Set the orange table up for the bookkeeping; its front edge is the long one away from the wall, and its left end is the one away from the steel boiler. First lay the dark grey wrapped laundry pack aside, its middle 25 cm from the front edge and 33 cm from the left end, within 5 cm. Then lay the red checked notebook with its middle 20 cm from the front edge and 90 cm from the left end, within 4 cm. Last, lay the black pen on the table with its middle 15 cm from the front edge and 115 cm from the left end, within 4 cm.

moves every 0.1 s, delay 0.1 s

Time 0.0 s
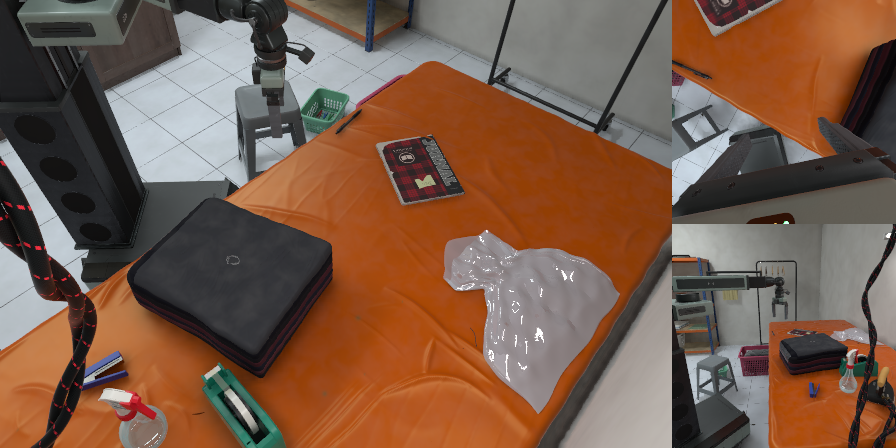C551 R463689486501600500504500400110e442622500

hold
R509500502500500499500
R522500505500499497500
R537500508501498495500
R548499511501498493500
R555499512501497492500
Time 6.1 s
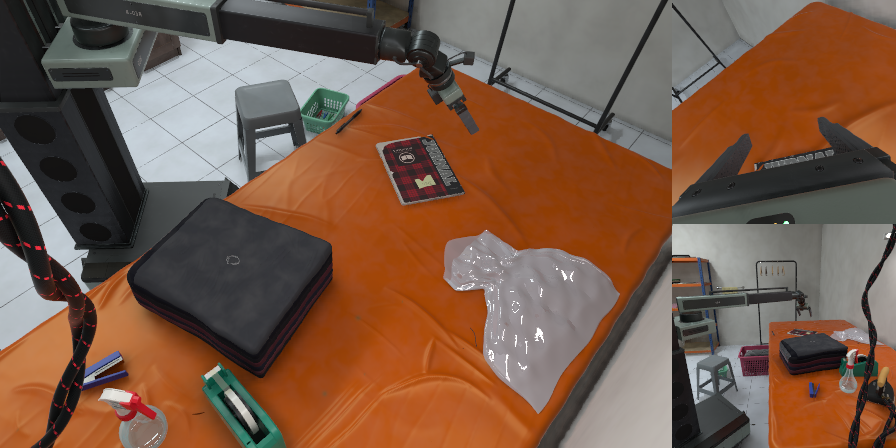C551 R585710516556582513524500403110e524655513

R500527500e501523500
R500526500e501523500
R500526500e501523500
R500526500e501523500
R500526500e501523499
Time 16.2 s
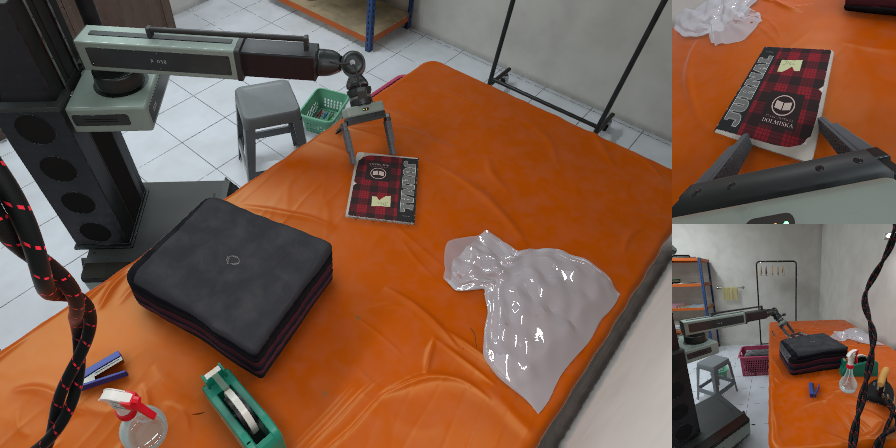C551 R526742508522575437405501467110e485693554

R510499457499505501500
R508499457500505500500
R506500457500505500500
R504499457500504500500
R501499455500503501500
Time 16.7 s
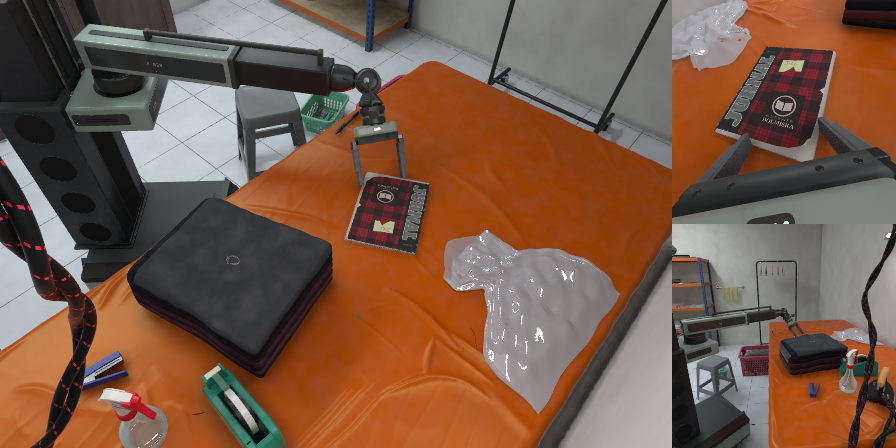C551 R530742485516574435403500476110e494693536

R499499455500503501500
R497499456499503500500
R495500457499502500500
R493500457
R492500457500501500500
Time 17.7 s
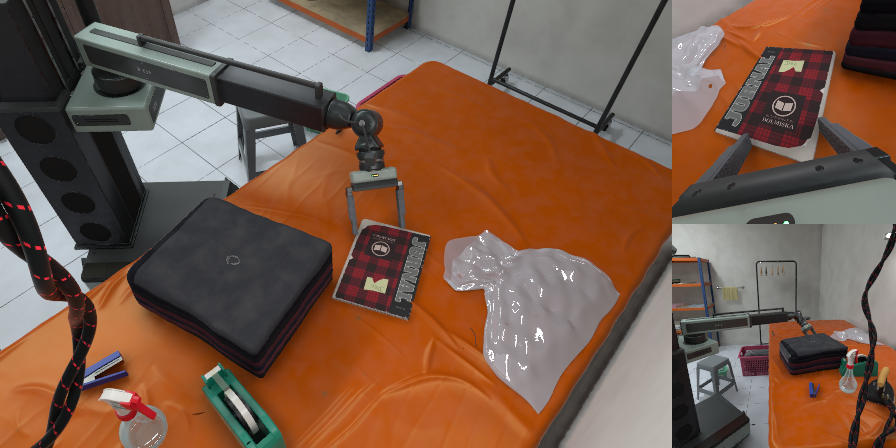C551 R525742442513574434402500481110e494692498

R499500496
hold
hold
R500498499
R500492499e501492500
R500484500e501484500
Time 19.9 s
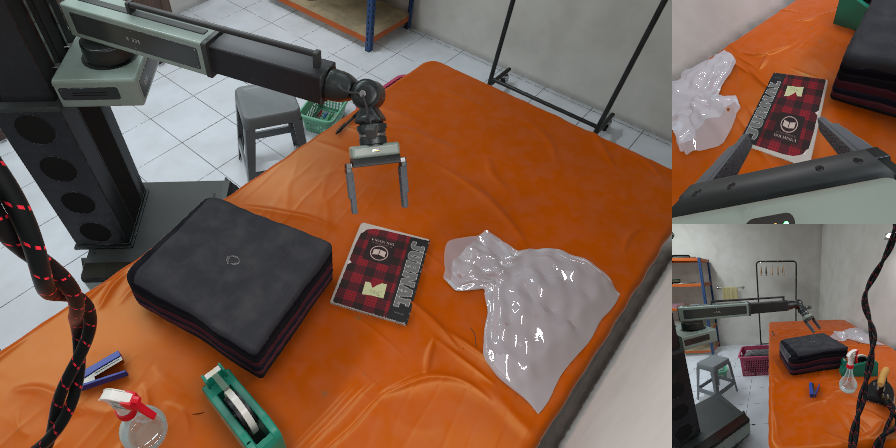C551 R524720442512575435401500483110e493669496

R493512547509509498500
R493514552510510498460
R493514553511510498480
R493513553511510498500
R493512553511511498500
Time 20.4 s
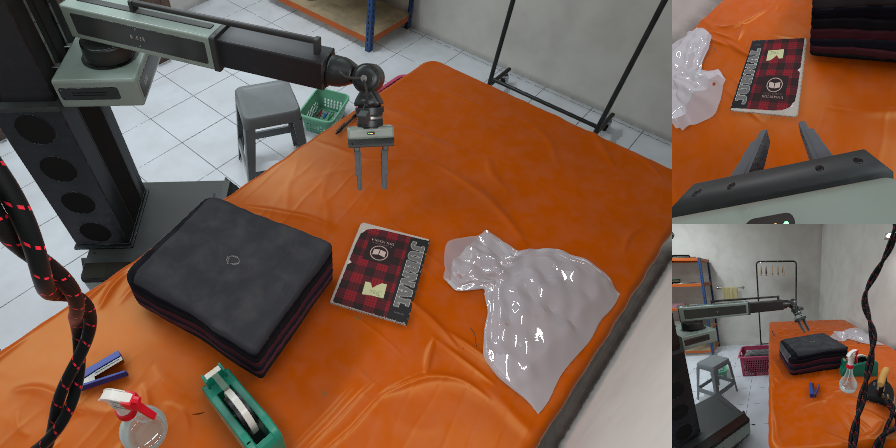C551 R520726467505584446400506499050e493669511

R493512554511511498500
R493511553511510498500
R493510554510510498500
R493509554510510498500
R494509554511510499500
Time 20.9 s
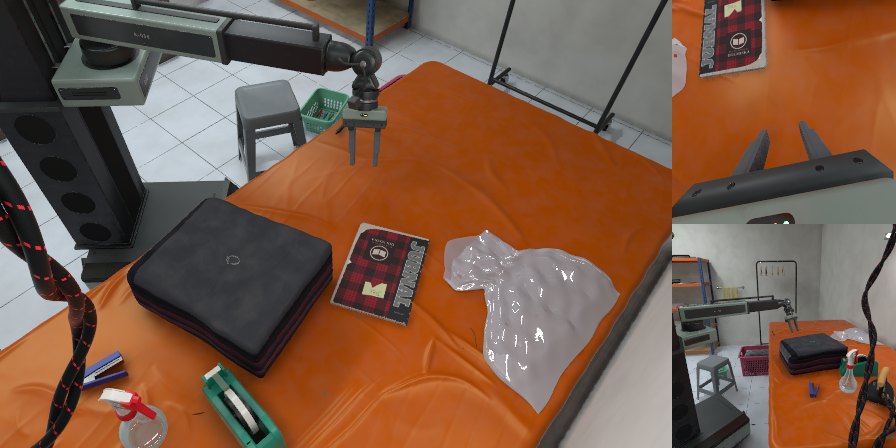C551 R516731495500592461402508519050e492669527

R494508554511510498500
R494507554511510498500
R493506554511510498500
R494505554511510498500
R494504555511510498500
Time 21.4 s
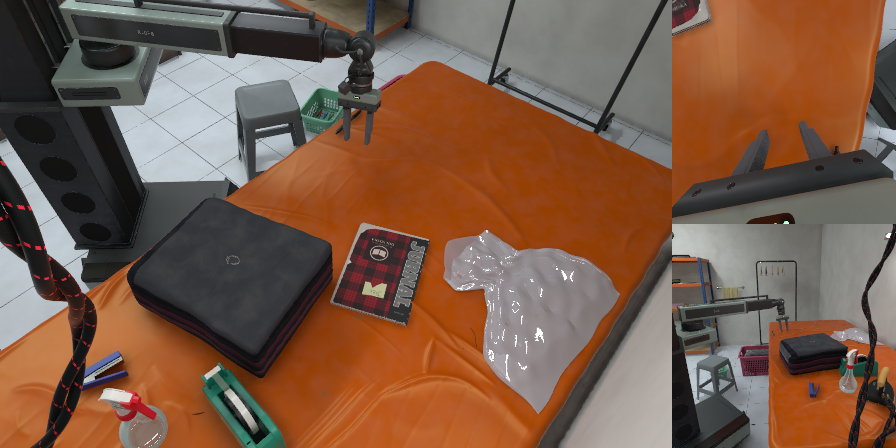C551 R513735523498598479407506537050e489669542

R494503555511511498500
R494502553511510498500
R495501543509508498500
R497500531507506499500
R499500516
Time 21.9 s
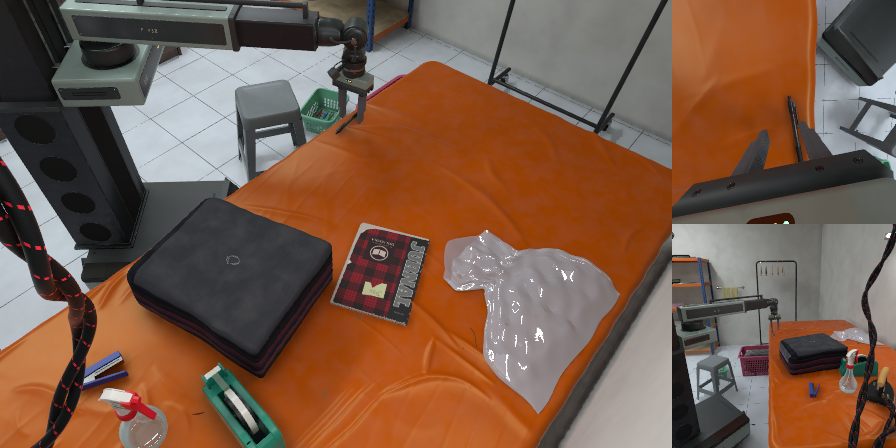C551 R509736550500600497416501554050e485669555

R500500506
hold
hold
hold
R500505500e499505500
R500512500e499512500
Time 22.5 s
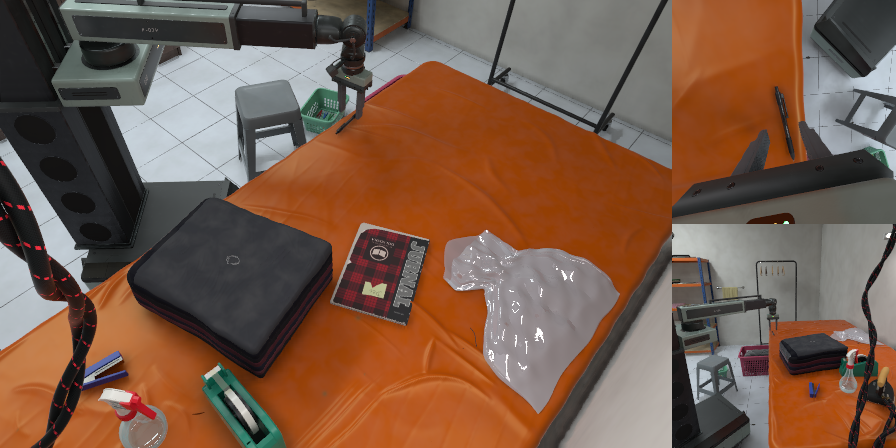C551 R509737554500600500417500556050e484669557

R500518500e499518500
R500516500e499517500
R500510500e499510500
hold
hold
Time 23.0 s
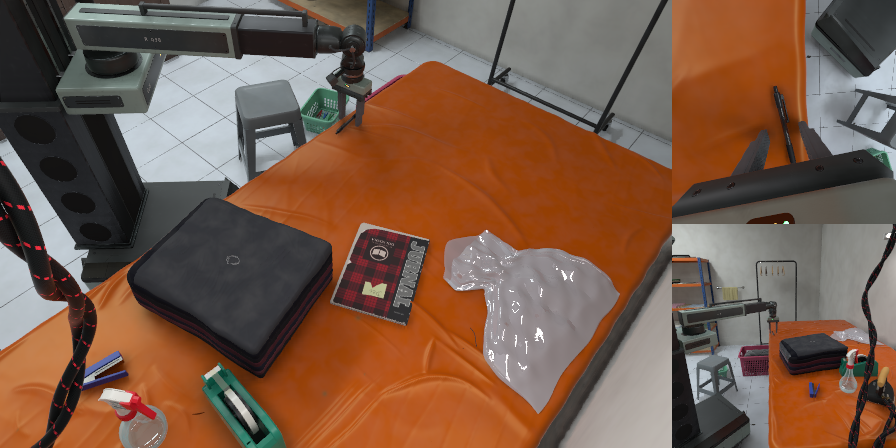C551 R509743554500600500417500556050e484676557

hold
R500501500
R500503500
R500504500
hold
hold
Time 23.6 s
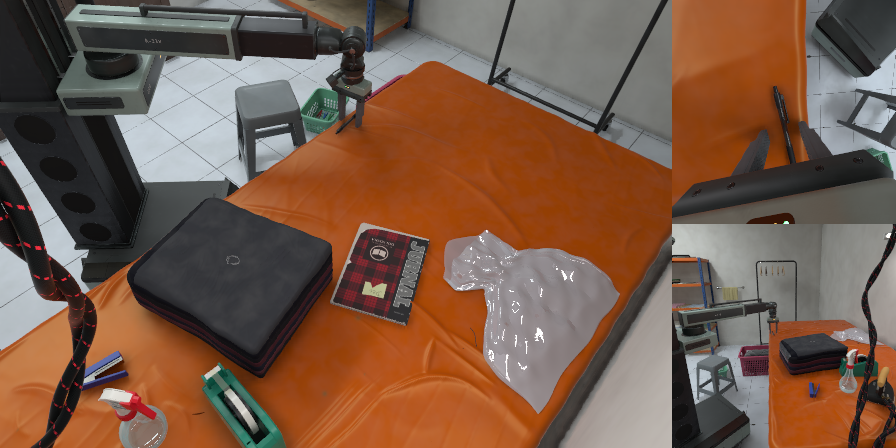C551 R509745554500600500417500556050e484677557

hold
R500500500500500500460
R500500500500500500460
R500500500500500500460
hold
R500500500500500500460
R500500500500500500489
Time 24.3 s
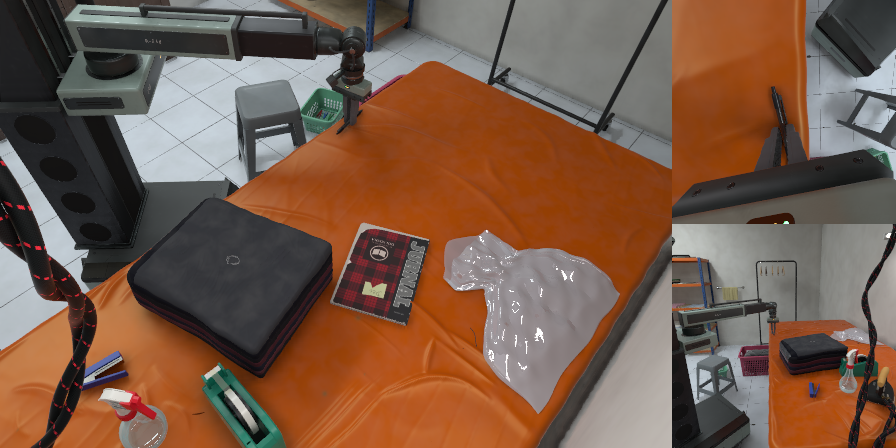C551 R509745554500600500417500556009e484677557

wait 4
R500499500
R500495500e499495500
R500489500e499489500
R500482500e499483500
R500477500e499479500
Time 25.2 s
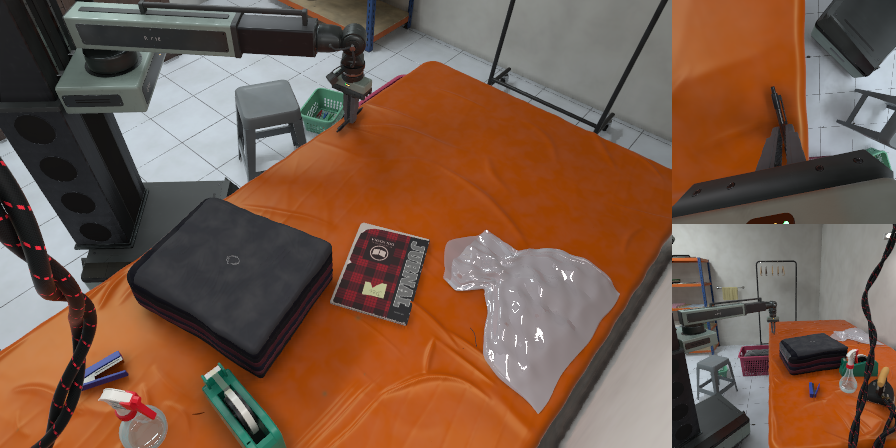C551 R509742554500600500417500556009e484675557

R500472500e499477500
R500471500e499477500
R500471500e499477500
R500470500e499477500
R500471500e499477500
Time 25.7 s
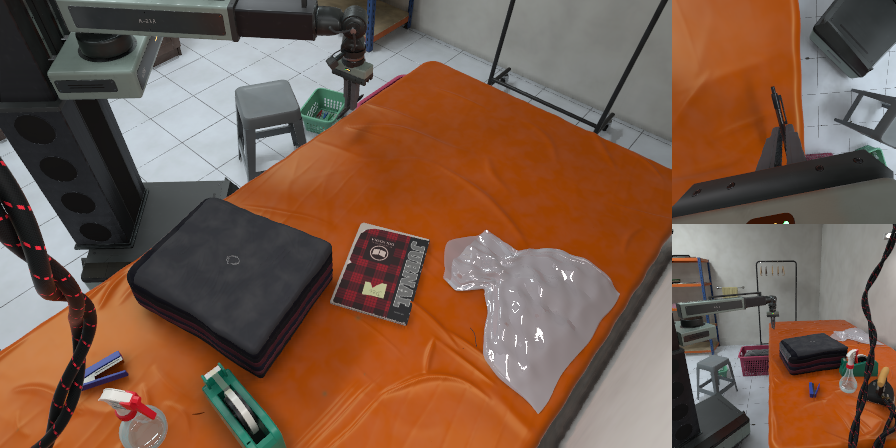C551 R509729554499600500417500556009e484663557

R500470500e499477500
R500471500e499477500
R500470500e499477500
R500470500e499477500
R500470500e499477500
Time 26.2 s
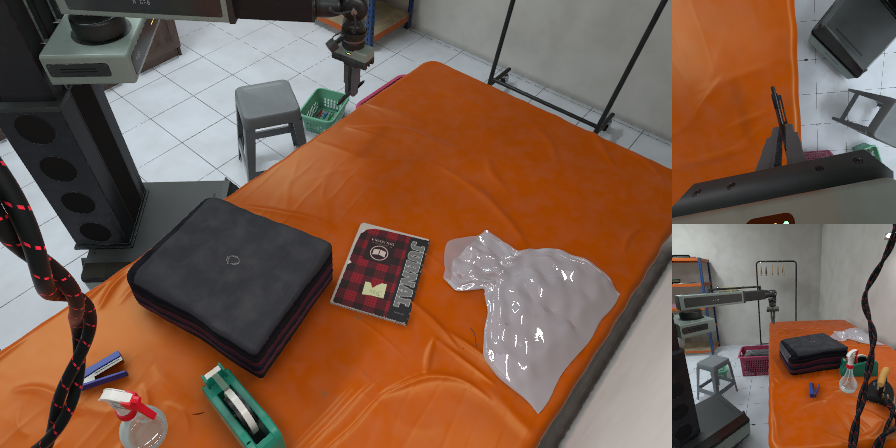C551 R509717554499600500417500556009e485651557

R500471500e499477500
R500471500e498477500
R500474500e498477500
R500480500e498480500
R499488500e498488500
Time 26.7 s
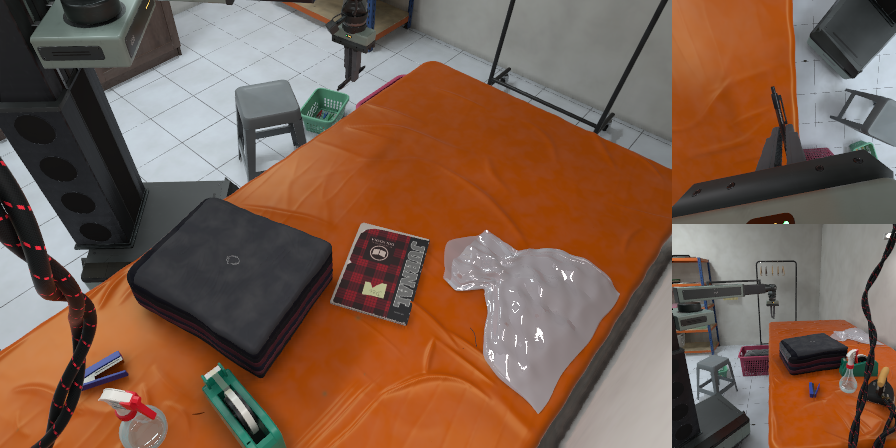C551 R509704554499600500417500556009e485638557

hold
R500500500
hold
hold
R491500490
R481500478
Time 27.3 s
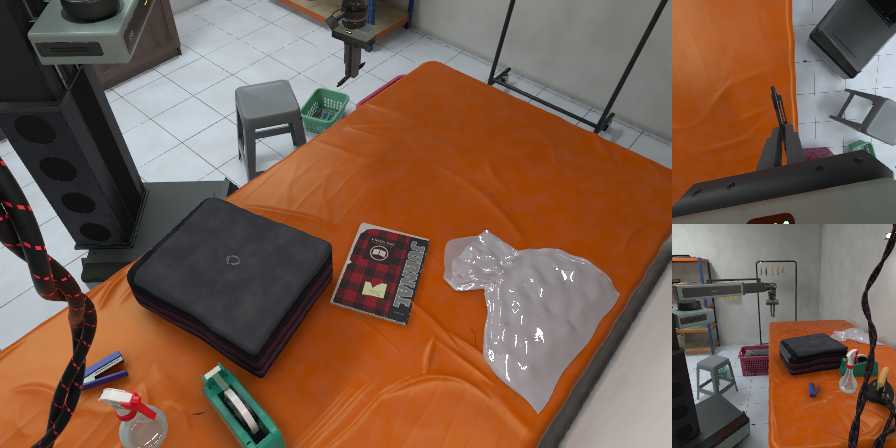C551 R509702554499600500417500556009e484635557

R470499466
R465500460
R463500458
R462500457500499500500
R462499457
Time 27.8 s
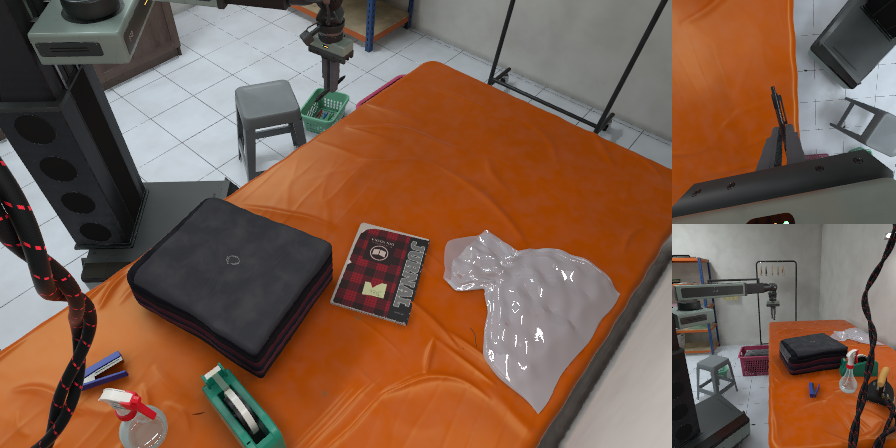C551 R492702535500600501417500556009e470635542

R462499457
R463500457
R463500457499499501500
R463500457
R463500458
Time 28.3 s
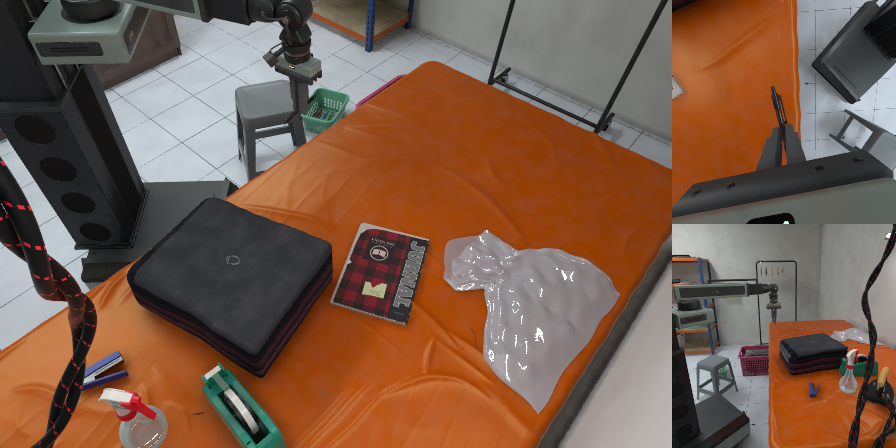C551 R473702512501600501416500554009e451635523

R462500458
R462500457
R463499457499499501500
R463499457
R463500457
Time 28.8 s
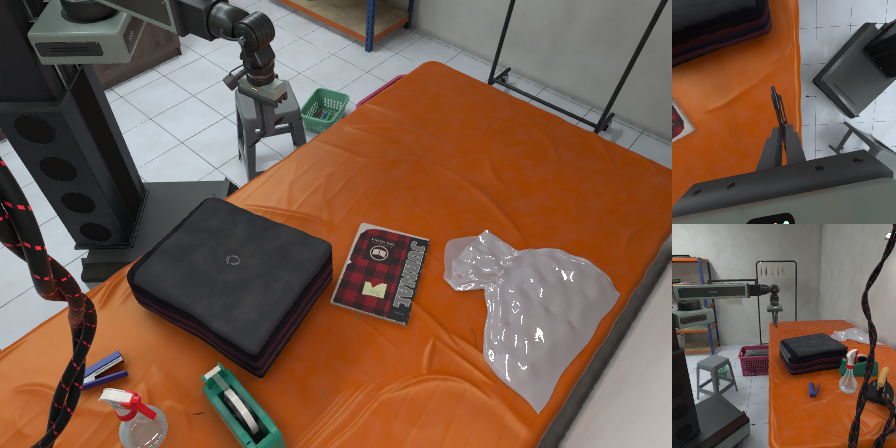C551 R453702489500600500416500554009e434635505

R463500457
R463500458500499501500
R463500458
R463500457
R463500457
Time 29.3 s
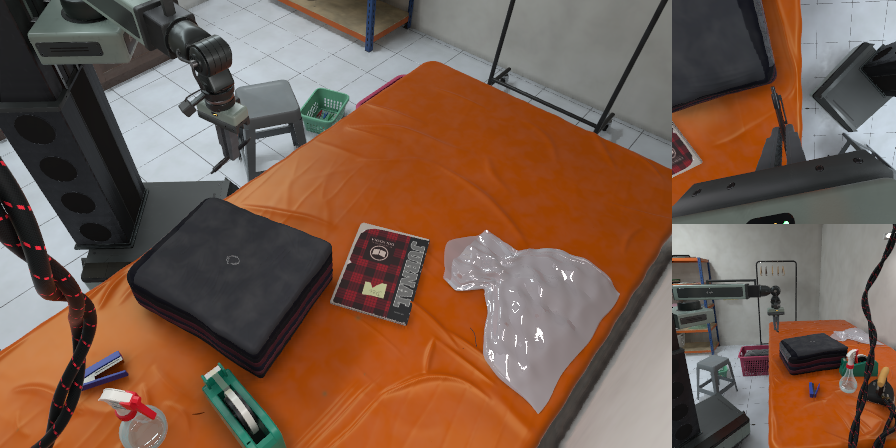C551 R433702467500600501415500553009e418635486

R463500457499499500500
R463500457
R463500457
R463500457
R463500457
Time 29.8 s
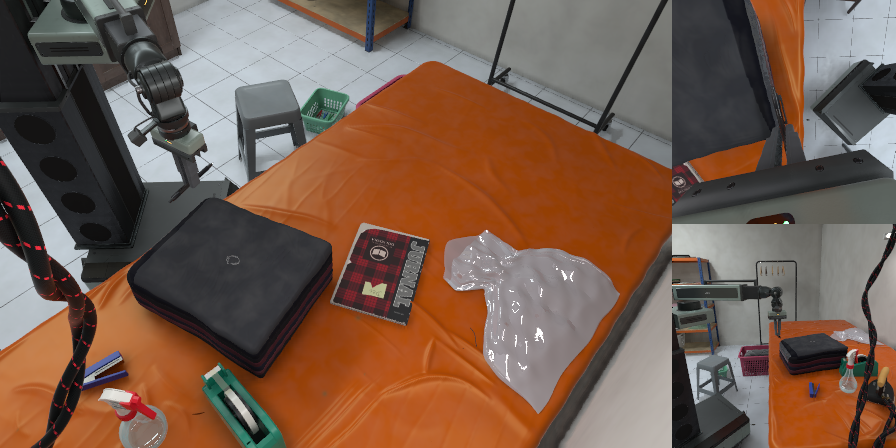C551 R414702444501600500415500552009e402635467

R463500458500499501500
R463500458
R463500457
R463500457
R463500457
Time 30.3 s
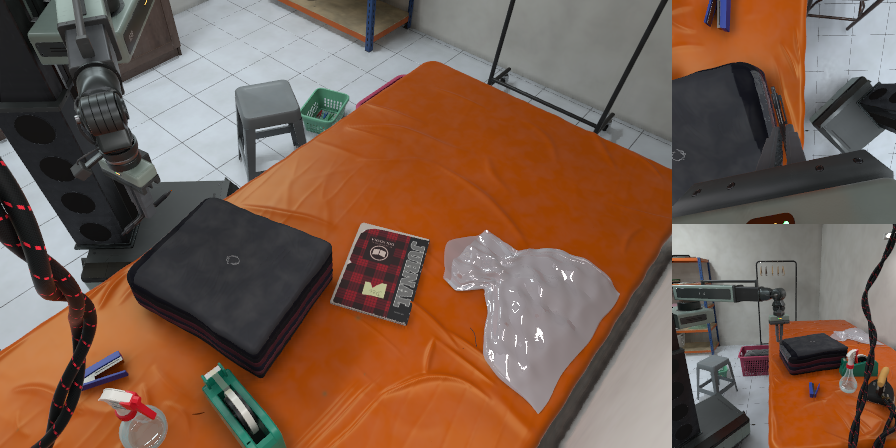C551 R394702421500600501414500551009e386635446

R463500457499499500500
R463500457
R463500458
R463500458
R463500457499499501500
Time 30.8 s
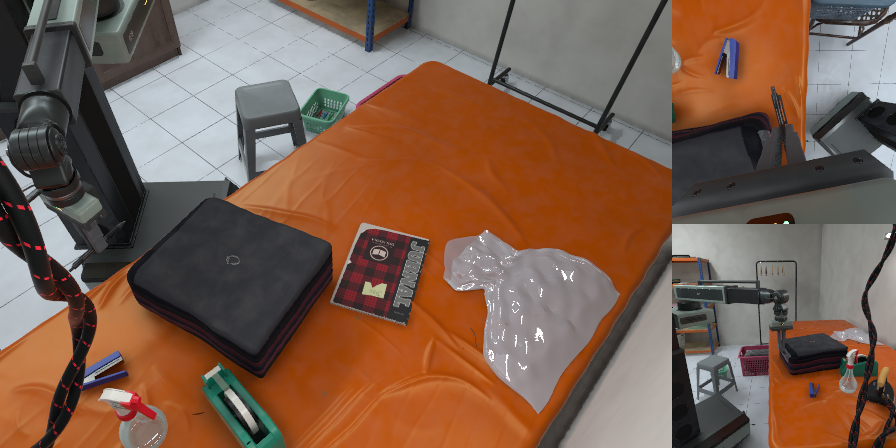C551 R374702398501600501414500550009e370635424

R463500457
R463500457
R464500459
R470500466
R479500476
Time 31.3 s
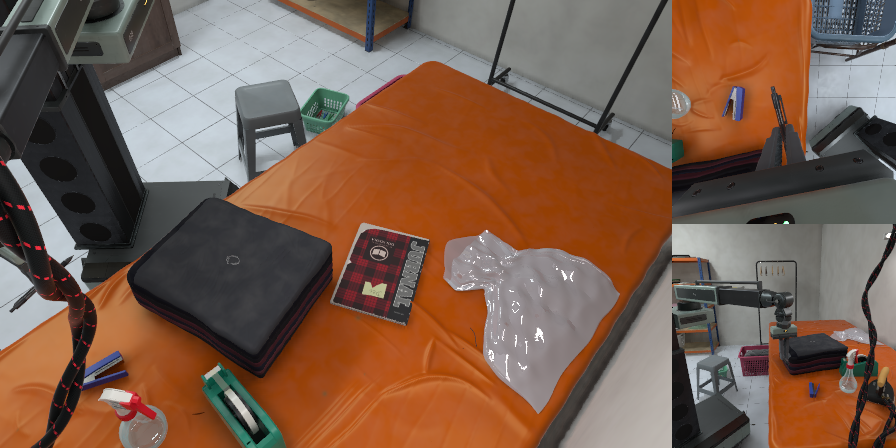C551 R355702376500600500413500550009e354635402

R489499488500499500500
hold
R500500500
hold
hold
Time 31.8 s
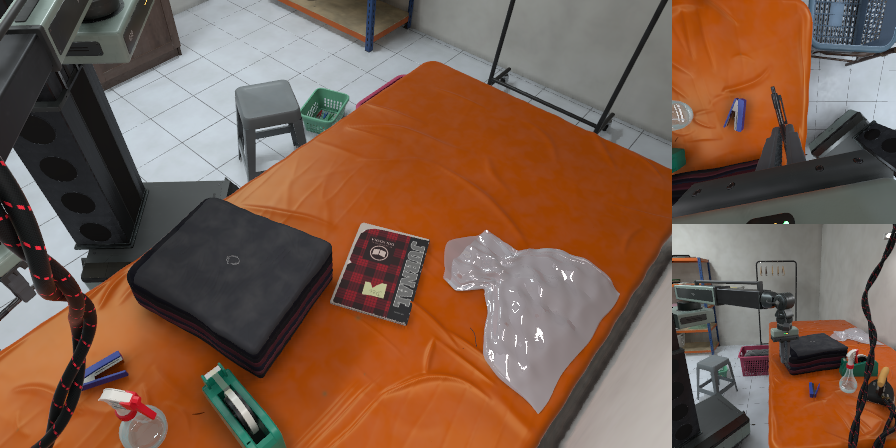C551 R351702371500600500413500549009e349635396

hold
R500501500
R500505500e500506501
R500512500e500512501
R500518500e500518501
R500524500e500521501
R500528500e500523501
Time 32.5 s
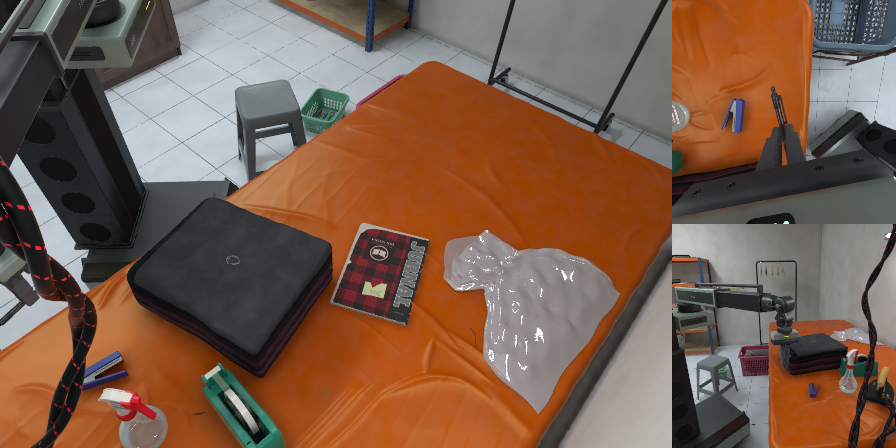C551 R351707371500600500413500549009e349640396

R500530500e500523501
R500529500e500523501
R500529500e500523501
R500529500e500523501
R500529500e501523501
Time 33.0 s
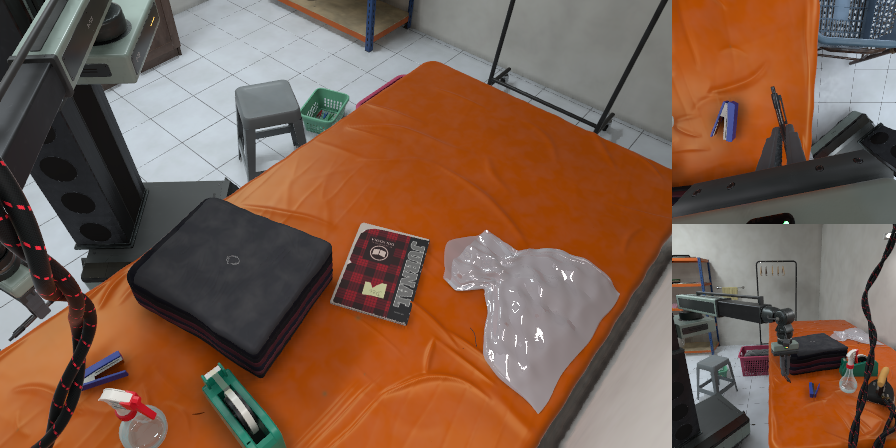C551 R351719371500600500413500549009e349652396

R500528500e501523501
R500529500e501523501
R500530500e500523501
R500528500e500523501
R500528500e500523501
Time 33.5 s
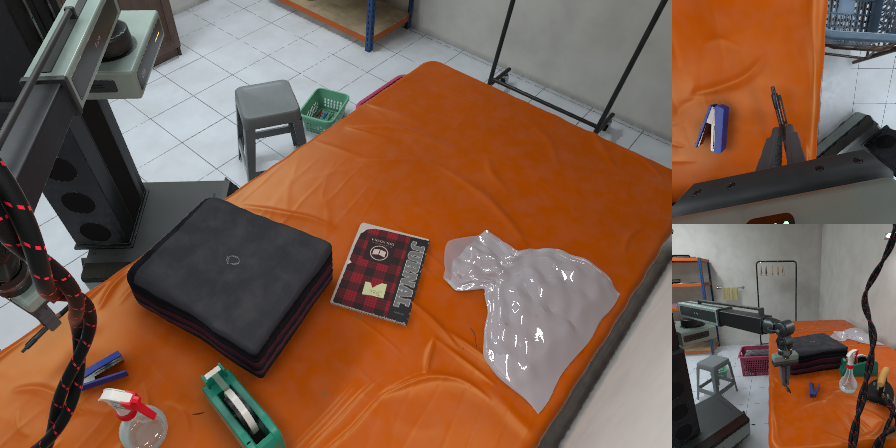C551 R351732371500600500413500549009e349665396

R500528500e501523501
R500524500e501523501
R500518500e501518501
R500509500e501509501
hold
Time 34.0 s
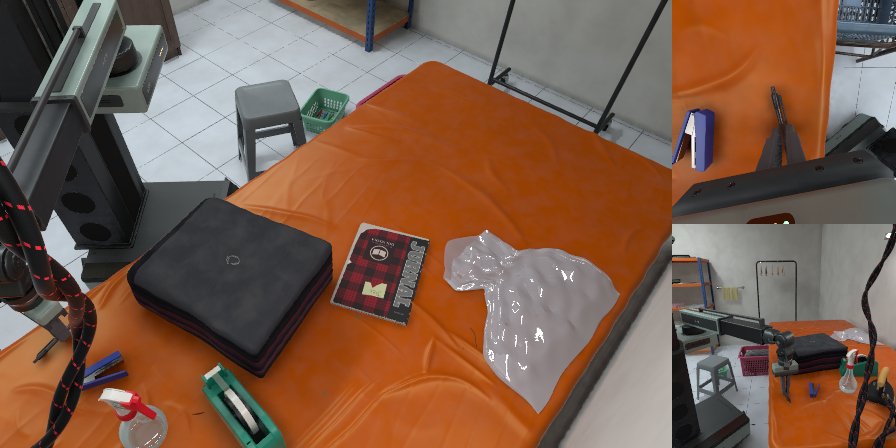C551 R351744371500600500413500549009e349677396

hold
R500500500500500500531
hold
hold
hold
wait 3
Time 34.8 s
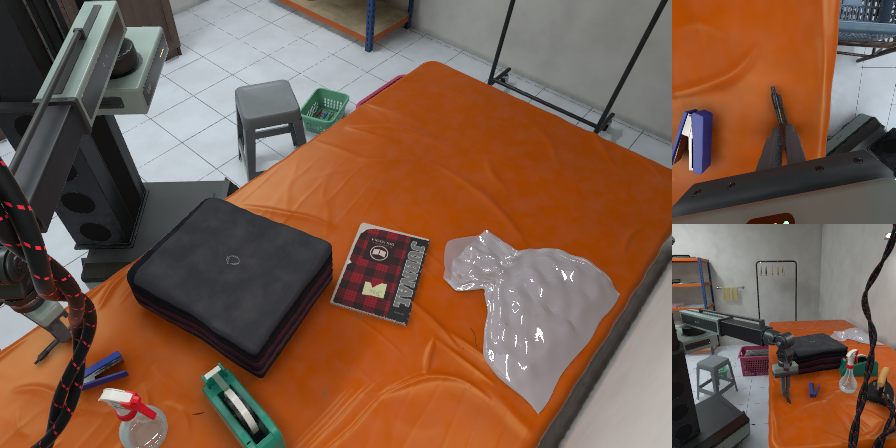C551 R351744371500600500413500549014e349677396

hold
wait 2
R500499500
R500494500e501494501
R500486500e501486501
R500477500e501480501
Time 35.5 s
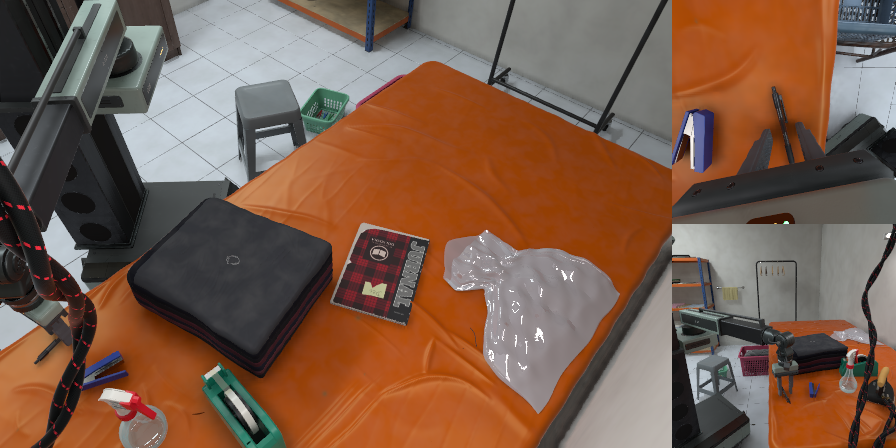C551 R351743371500600500413500549040e349676396

R500472500e500477501
R500471500e500477501
R500472500e500477501
R500477500e500477501
R500486500e500486501
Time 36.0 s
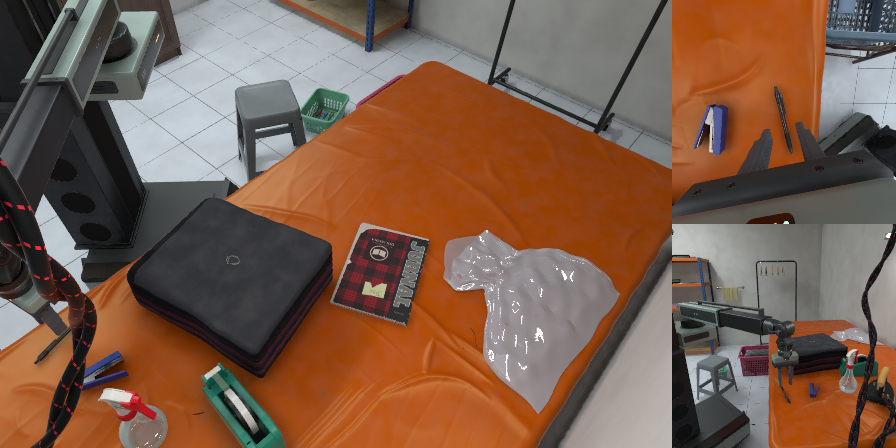C551 R351730371500600500413500549040e349665396

hold
hold
hold
hold
R514500497499500499540
R529500494499500499540
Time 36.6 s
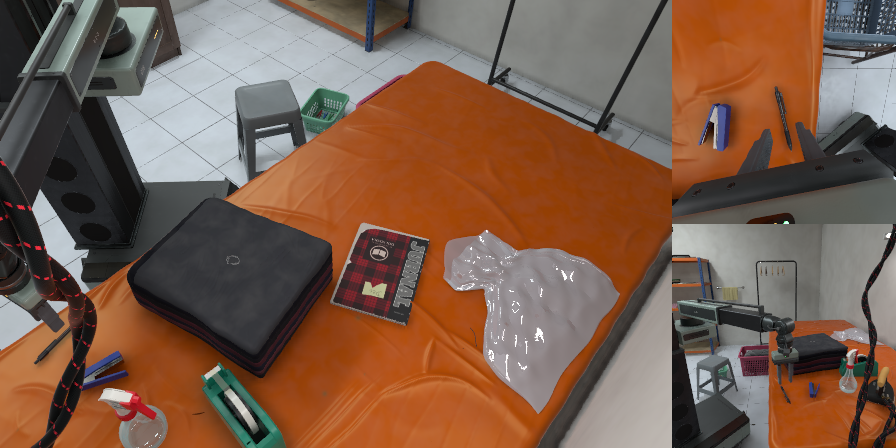C551 R351728371500600500413500549040e349661396

R543500491499500498540
R550500489498500497540
R553500487498500497540
R554500487498500497540
R555500487498500497530
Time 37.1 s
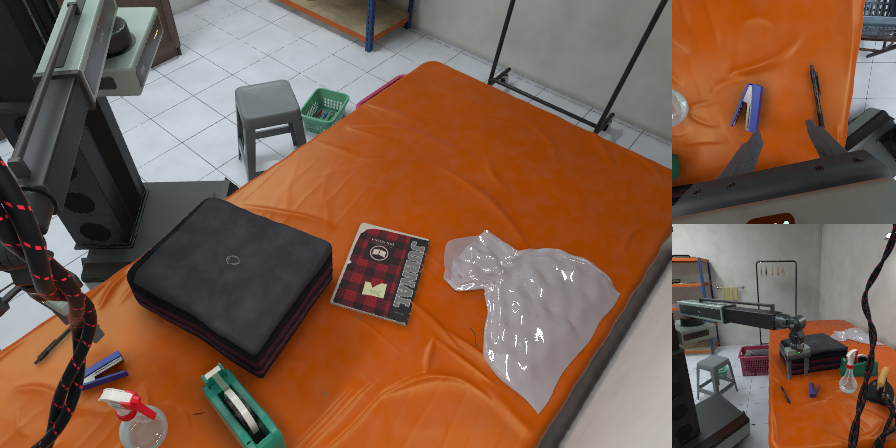C551 R373728366504600498413504549080e366661392

R555499488498500497500
R554499489498500497500
R554499490498500497500
R555499492498500496500
R554499495
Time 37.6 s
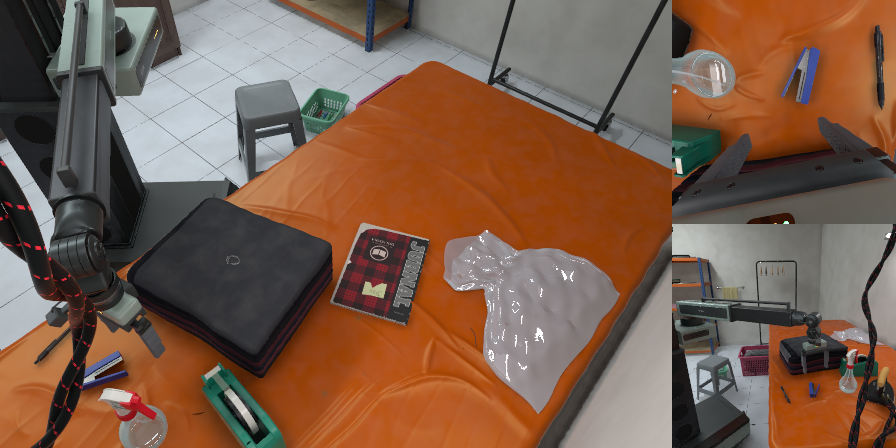C551 R402728360508600495413510549110e389661388

R544499497499500497500
R532499498
R516499500499500498500
hold
hold
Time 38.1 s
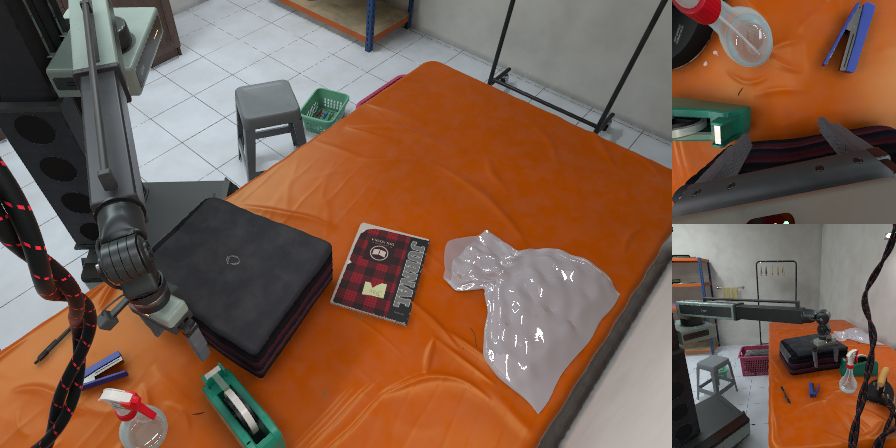C551 R422728359512599493414514549110e405661387

hold
R503500505
R506500510
R510500515
R514500518500498500500
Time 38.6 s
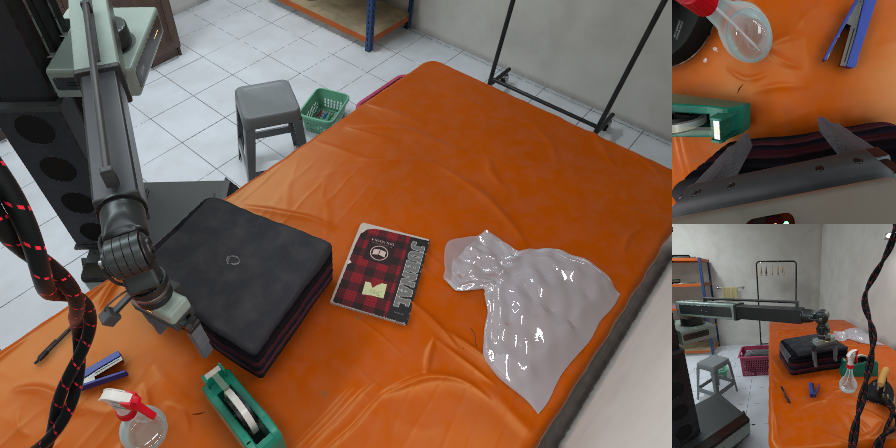C551 R423727361513599493414514549110e405661389

R523500519500493500500
R532500521500488500500
R539500532501485500500
R538500542501486500500
R528500550501491500500
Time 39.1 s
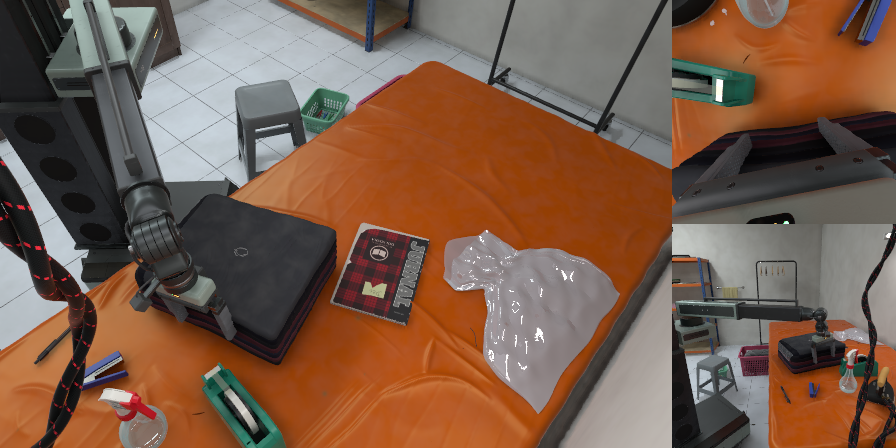C551 R434728370513599494408515537110e415661397

R519500556
R511500559501499500500
R506500559501502500500
R502500559501505500500
R500500558501507500500
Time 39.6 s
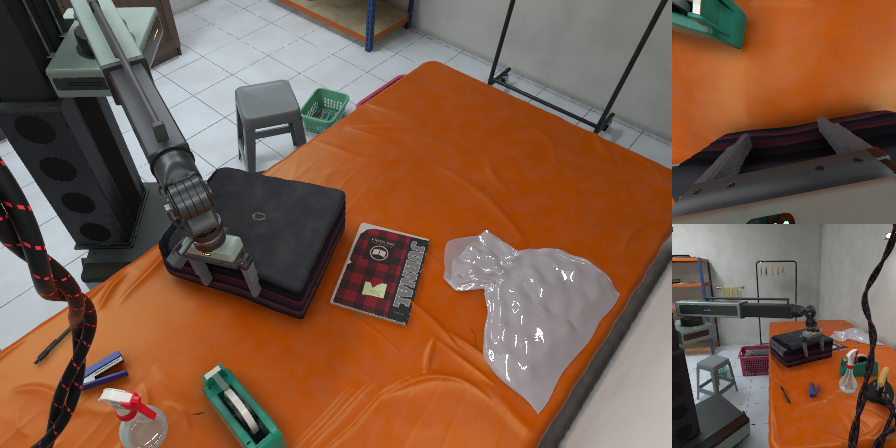C551 R442728395513599494407515533110e420661421

R501500558501508500500
R503500558501509500500
R506500559501509500500
R508500559501509500500
R512500557501510500500
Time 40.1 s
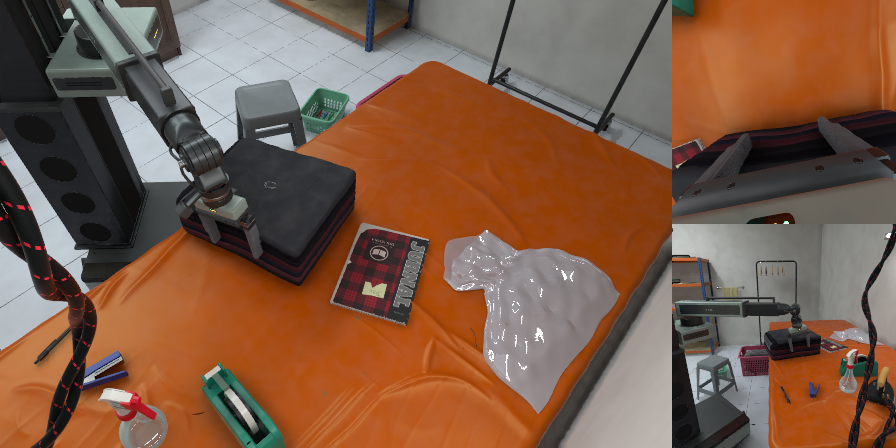C551 R441727422512599492413515548110e419661448

R515500556501510500500
R520500555501509500500
R523500554501509499500
R527500552501509499500
R530500550501508499500
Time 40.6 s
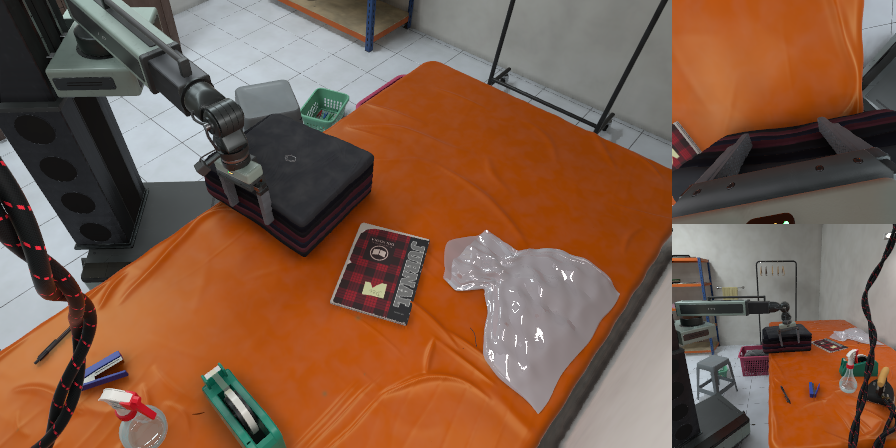C551 R448727448511599490423515562110e424661473

R534500548501507499500
R536500546501507499500
R539500544501507499500
R541500542501507499500
R542500541501507499500
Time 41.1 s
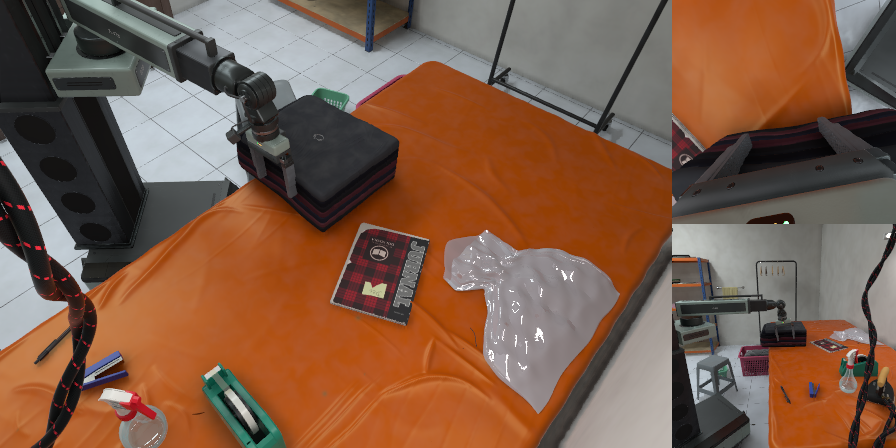C551 R462727471509599489430514570110e436661493

R543500539501506499500
R545500538500506499500
R546500538500507499500
R546500538501507499500
R546501536501506499500
